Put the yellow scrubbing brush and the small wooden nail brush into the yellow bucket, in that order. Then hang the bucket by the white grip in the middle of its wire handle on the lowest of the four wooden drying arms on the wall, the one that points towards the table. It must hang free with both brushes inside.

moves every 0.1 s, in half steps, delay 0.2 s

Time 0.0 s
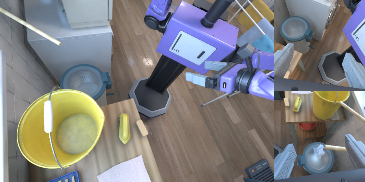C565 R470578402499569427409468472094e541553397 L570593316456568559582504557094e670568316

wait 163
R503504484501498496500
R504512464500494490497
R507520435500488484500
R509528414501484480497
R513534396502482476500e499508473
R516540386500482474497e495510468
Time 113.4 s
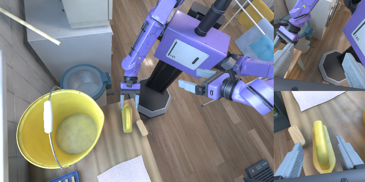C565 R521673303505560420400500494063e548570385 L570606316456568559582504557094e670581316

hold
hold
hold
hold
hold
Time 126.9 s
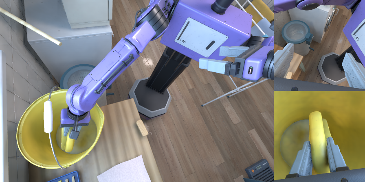C565 R460660269471587461409462484029e528580350 L570574316456568559582504557094e670550316

R494554501500502487500
R494544501497502487500
R497534500498500490500
R497524500499500492500
R499514502
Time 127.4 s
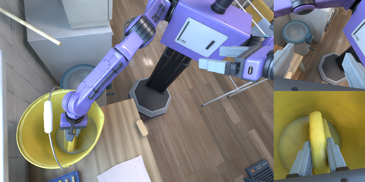C565 R458673269479590462405472486029e520591350 L570574316456568559582504557094e670550316

R499506502500500497515
hold
hold
hold
hold
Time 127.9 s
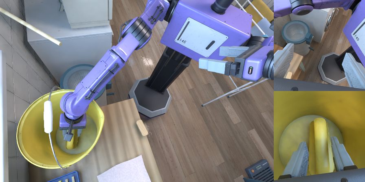C565 R457675269482590461404475486044e517595350 L570574316456568559582504557094e670550316

R500500500
hold
hold
hold
hold
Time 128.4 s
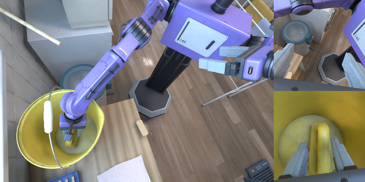C565 R457675269482590461404475486044e517595350 L570574316456568559582504557094e670550316

hold
hold
hold
hold
hold
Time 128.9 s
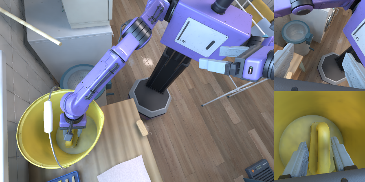C565 R457675269482590461404475486044e517595350 L570574316456568559582504557094e670550316

hold
hold
hold
hold
hold
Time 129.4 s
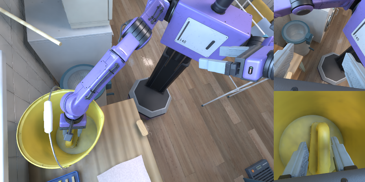C565 R457675269482590461404475486044e517595350 L570574316456568559582504557094e670550316

hold
hold
hold
hold
hold
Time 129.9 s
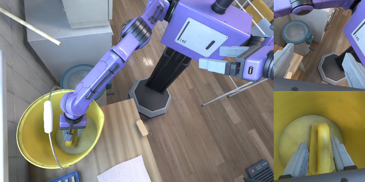C565 R457675269482590461404475486044e517595350 L570574316456568559582504557094e670550316

hold
hold
hold
hold
hold
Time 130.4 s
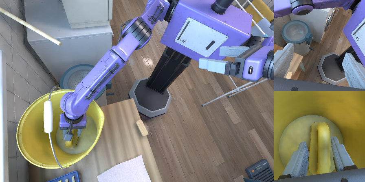C565 R457675269482590461404475486044e517595350 L570574316456568559582504557094e670550316

hold
hold
hold
hold
hold
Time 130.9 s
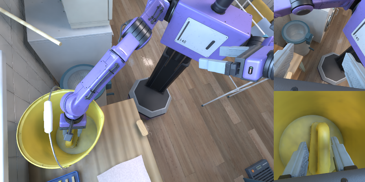C565 R457675269482590461404475486044e517595350 L570574316456568559582504557094e670550316

hold
hold
hold
hold
hold
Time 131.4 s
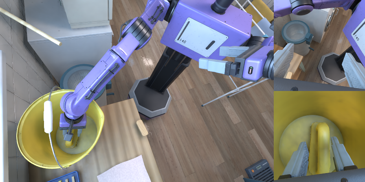C565 R457675269482590461404475486044e517595350 L570574316456568559582504557094e670550316

hold
hold
hold
hold
hold
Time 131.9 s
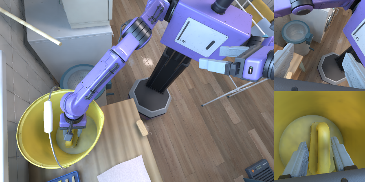C565 R457675269482590461404475486044e517595350 L570574316456568559582504557094e670550316

hold
hold
hold
hold
hold
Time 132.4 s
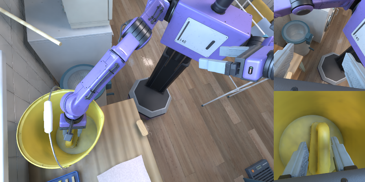C565 R457675269482590461404475486044e517595350 L570574316456568559582504557094e670550316

hold
hold
hold
hold
hold
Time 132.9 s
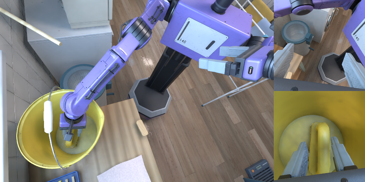C565 R457675269482590461404475486044e517595350 L570574316456568559582504557094e670550316

hold
hold
hold
hold
hold
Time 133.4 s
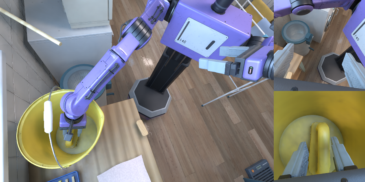C565 R457675269482590461404475486044e517595350 L570574316456568559582504557094e670550316

hold
hold
hold
hold
hold
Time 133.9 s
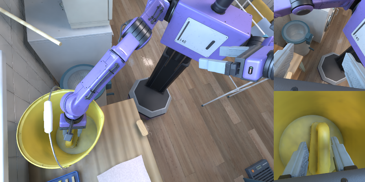C565 R457675269482590461404475486044e517595350 L570574316456568559582504557094e670550316

hold
hold
hold
hold
hold
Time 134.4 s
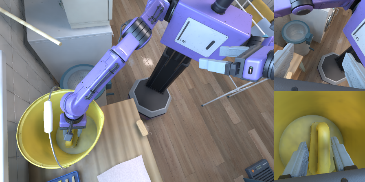C565 R457675269482590461404475486044e517595350 L570574316456568559582504557094e670550316

hold
hold
hold
hold
hold
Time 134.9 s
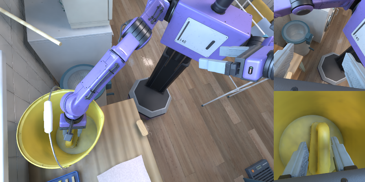C565 R457675269482590461404475486044e517595350 L570574316456568559582504557094e670550316

hold
hold
hold
hold
hold
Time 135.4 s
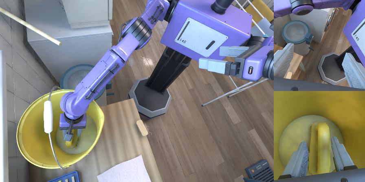C565 R457675269482590461404475486044e517595350 L570574316456568559582504557094e670550316

hold
hold
hold
R505486494499498504500
R512468489496496507500
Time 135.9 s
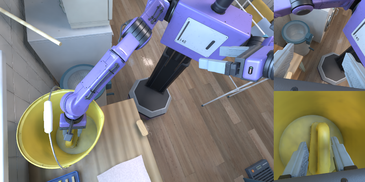C565 R457675269482590461404475486044e517595350 L570574316456568559582504557094e670550316

R518446481493494512500
R524428481490492515500
R524418486490490512500
R525410492490490510500e536428509
R528410500492488504500
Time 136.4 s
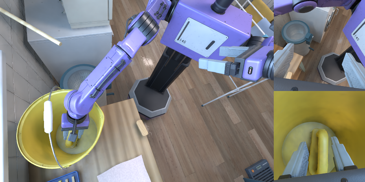C565 R461666266477587456407467484044e522588350 L570574316456568559582503557094e670550316

R532408508492488501500
R540410517493490496500
R548410527492492494500
R551408532495494491500
R552406535497494485500
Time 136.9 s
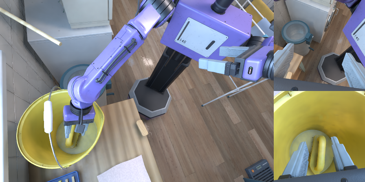C565 R468646267479583448409463479044e529570354 L570574316456568559582503557094e670550316

R559406536502496476500
R567412535505498468500
R575428531509498461500
R581446528512498458500
R586468524511500455500
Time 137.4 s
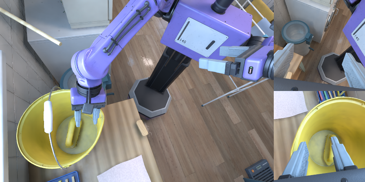C565 R481625275493585447406477476044e534554365 L570574316456568559582504557094e670550316

R589484521508500455500
R593504519504500454500e491484521
R594518518498498455506e485486521
R596538519493498455500e478488523
R596554519486498460507e468492526
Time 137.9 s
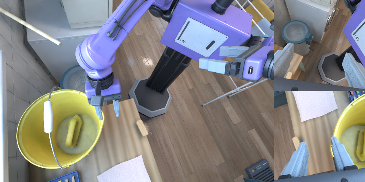C565 R500620280521585452404510476044e534548372 L570574316456568559582504557094e670550316

R592574521480498465500e457498524
R586586522476496472504
R576596524473494483500
R566604526472492493504
R555610530472492503500e418544499 L500500500
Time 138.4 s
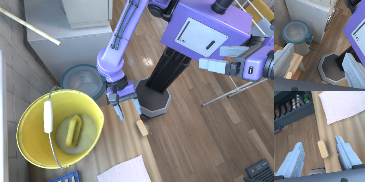C565 R521634284543569442410532470060e527546377 L570574316456568559582504557094e670550316

R547614531473490511500e418558492
R539616532473490517500e425568485
R533614532475490521500e439572476
R529604531478492523500e463566467
R523592529480494525503e486556460
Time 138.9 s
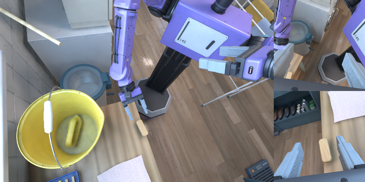C565 R532659290545558432411520458064e509557376 L570574316456568559582504557094e670550316

R518570522483496520500e499544463
R512550517489496514500
R505526509494498508500
R502512504
hold
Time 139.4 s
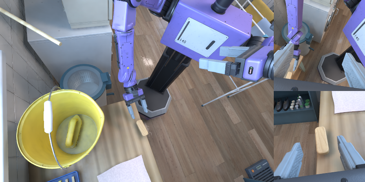C565 R536676296540555427412501453067e505569369 L570574316456568559582504557094e670550316

hold
hold
hold
hold
hold
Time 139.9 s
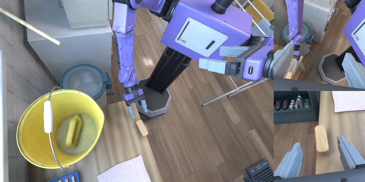C565 R537677296539555426412500453067e505570368 L570574316456568559582504557094e670550316

hold
hold
hold
hold
hold
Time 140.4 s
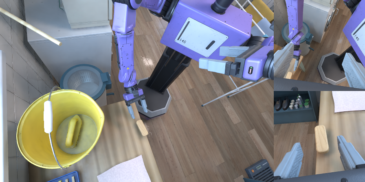C565 R537677296539555426412500453067e505570368 L570574316456568559582504557094e670550316

hold
hold
hold
hold
hold
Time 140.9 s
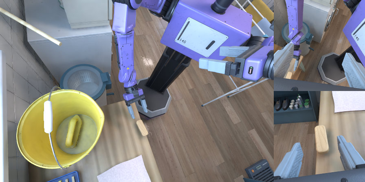C565 R537677296539555426412500453067e505570368 L570574316456568559582504557094e670550316

hold
hold
hold
hold
hold
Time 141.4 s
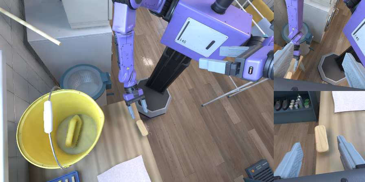C565 R537677296539555426412500453067e505570368 L570574316456568559582504557094e670550316

hold
hold
hold
hold
hold
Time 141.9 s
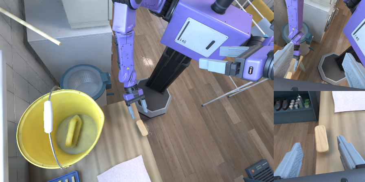C565 R537677296539555426412500453067e505570368 L570574316456568559582504557094e670550316

hold
hold
hold
hold
hold
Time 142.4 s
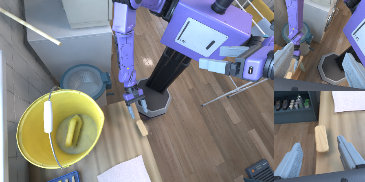C565 R537677296539555426412500453067e505570368 L570574316456568559582504557094e670550316

hold
hold
hold
hold
hold
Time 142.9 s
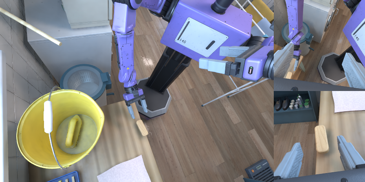C565 R537677296539555426412500453067e505570368 L570574316456568559582504557094e670550316

hold
hold
R505514494500500500497
R510530485
R514554473498500499495
